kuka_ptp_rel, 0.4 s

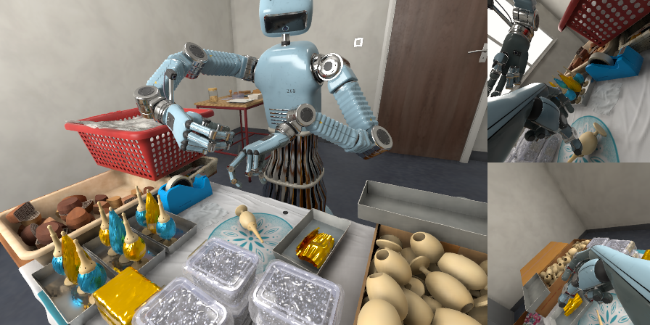R joints 113 35 -124 48 34 61 156, 660 95 297, -73 61 -31, 67 72 -18, 33, tips 16 64 127, 25 113 127, 7 114 128, -9 63 71, -21 61 63. L joints 29 39 -18 127 28 -67 6, 564 96 125, 21 11 -97, -80 59 -11, 63, tips 16 -49 128, 26 -129 127, 7 -129 127, -9 -63 72, -20 -60 63. Torso joints 219. Camera 1068 437 444, -75 -54 -39, -56 83 -7

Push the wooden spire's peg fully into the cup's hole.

R: PTP_REL {A1 -0.03, A2 -0.04, A3 0.01, A4 -0.05, A5 0.00, A6 -0.01, A7 -0.01}
R: GRIP(32.4)
L: PTP_REL {A1 -0.01, A2 0.28, A3 0.36, A4 1.66, A5 0.16, A6 -1.43, A7 0.68}
